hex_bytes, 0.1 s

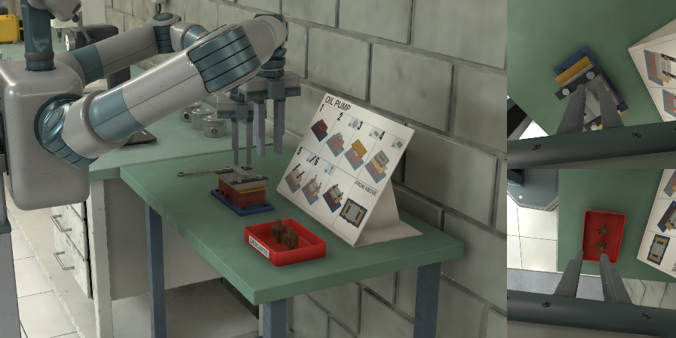R 33 513 1696, 0 100 0, 91 0 41, 30. L -31 647 2048, 0 100 0, 100 0 0, 21. Camera 756, 0 31 95, 100 0 0

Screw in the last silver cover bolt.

800800800800800800C4470183C7F07FD8019CFD5B
